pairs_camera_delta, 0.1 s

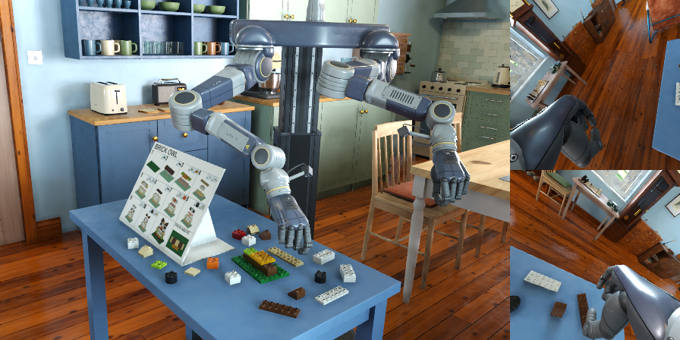R 94 197 1129, -3 96 28, 47 26 -84, 24, tips 16 20 106, 16 74 108, 6 44 74, -10 40 66, -21 39 59. L 466 89 1174, -3 96 28, 1 -28 96, 0, tips 17 -38 106, 18 -57 108, 6 -43 74, -10 -41 66, -21 -39 59. Base. Camera 641, 3 -96 -28

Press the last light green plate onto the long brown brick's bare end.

R: position x=-51 y=+9 z=-4 rotation rx=+0.2 ry=-4.1 rz=-1.3 grip=-1 thumb thumb_x=+0 thumb_y=+0 thumb_z=+0 middle middle_x=+0 middle_y=+0 middle_z=-1 ring ring_x=+0 ring_y=+0 ring_z=+0 little little_x=+0 little_y=+0 little_z=+0 | L: position x=+0 y=+0 z=+0 thumb thumb_x=+0 thumb_y=+0 thumb_z=+1 index index_x=+0 index_y=+0 index_z=+0 middle middle_x=+0 middle_y=+0 middle_z=+0 ring ring_x=+0 ring_y=+0 ring_z=-1 little little_x=+0 little_y=+0 little_z=-1 | base forward=+0 left=+0 turn_left=+0.0
